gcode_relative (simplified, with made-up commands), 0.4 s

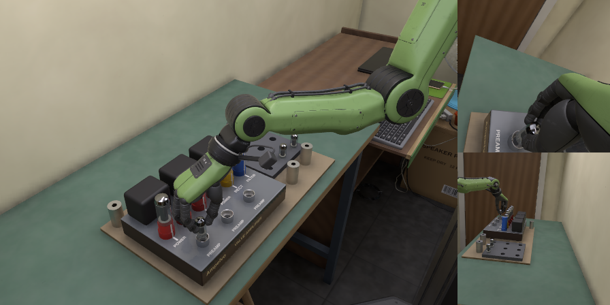R 583 -85 123, -1 0 -100, 98 19 -1, 12, tips 16 33 124, 23 61 125, 6 60 125, -11 43 56. Base. Camera 635 435 653, -17 -80 -58, -98 21 -1

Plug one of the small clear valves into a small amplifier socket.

G91 G1 X-0.1 Y0.2 Z-12.6 A0.0 B0.0 C0.0 S0.0
